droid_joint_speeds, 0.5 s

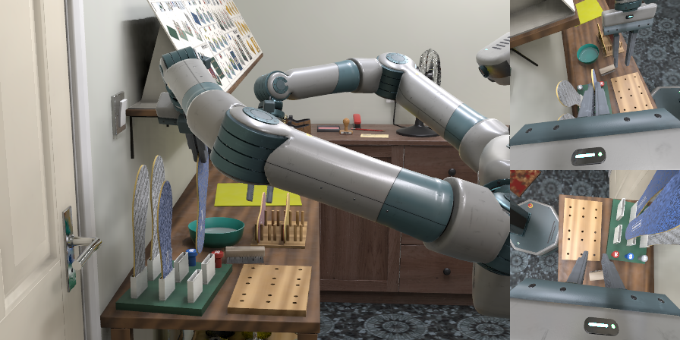R joints 121 39 -113 95 128 -69 -51, 623 -151 993, 0 38 -93, 99 13 5, 34. L joints 112 25 -90 76 124 -67 -32, 707 -11 1113, 15 -63 -77, -99 -14 -7, 3. Torso joints 561. Base. Camera 54 1469 1446, 33 -92 -22, -94 -34 -1

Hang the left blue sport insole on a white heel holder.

[0.00, 0.00, 0.00, 0.00, 0.00, 0.00, 0.00, 0.74, -0.04, -0.09, 0.02, -0.24, -0.02, -0.08, -0.15, 1.00, 0.000, 0.000, 0.000, 0.000]
